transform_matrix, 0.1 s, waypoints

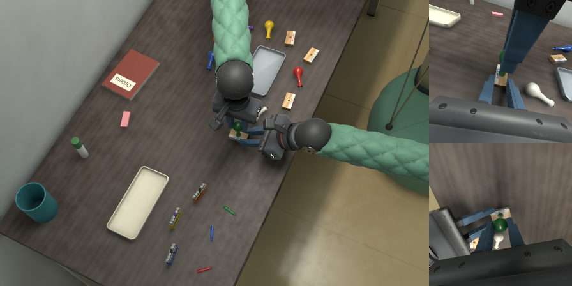R 641 -604 850, 0 0 -100, -1 -100 0, 27. L 642 -580 799, 0 -84 -55, -100 0 0, 24. Camera 1245 -333 2022, -40 -23 -88, -37 93 -8
right matrix: 1.000 -0.006 -0.004 0.641 -0.006 -1.000 -0.003 -0.604 -0.004 0.003 -1.000 0.850; gripper: 0.027
left matrix: -0.004 -1.000 -0.002 0.642 -0.546 0.004 -0.838 -0.580 0.838 -0.002 -0.546 0.799; gripper: 0.024

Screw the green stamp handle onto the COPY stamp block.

right matrix: 0.834 -0.552 0.000 0.641 -0.552 -0.834 -0.005 -0.603 0.003 0.004 -1.000 0.850; gripper: 0.025
left matrix: -0.003 -1.000 0.001 0.642 -0.544 0.001 -0.839 -0.581 0.839 -0.003 -0.544 0.799; gripper: 0.001
